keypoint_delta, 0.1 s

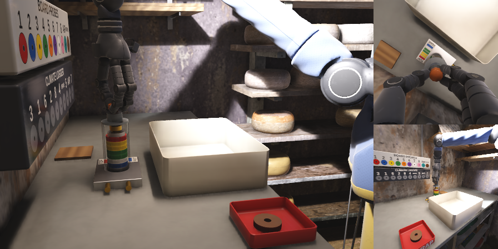R -189 160 870, 0 100 0, 69 0 -72, 21, tips 0 -24 176, 15 19 177, -15 20 177. Base. Camera 1222, 0 24 97, 100 1 0

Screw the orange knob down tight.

R500500501520500495483500506t500512496i500493497m500493497 B500500500
